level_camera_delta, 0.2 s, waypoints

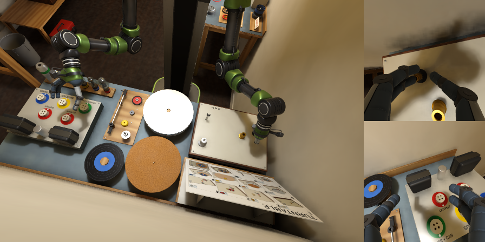R -435 667 366, -39 64 -66, -86 0 50, 90, tips 0 -54 145, 12 53 146, -12 53 146. L 467 780 282, 42 90 11, -41 30 -86, 21, tips 0 18 145, 12 -17 146, -12 -22 145. Base. Camera 889, 8 91 40, 100 -9 0

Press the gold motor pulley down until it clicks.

R501500499500500500501t500500500i500500500m500500500 L500514502499500501485t500500500i500500500m500510501 B500500500
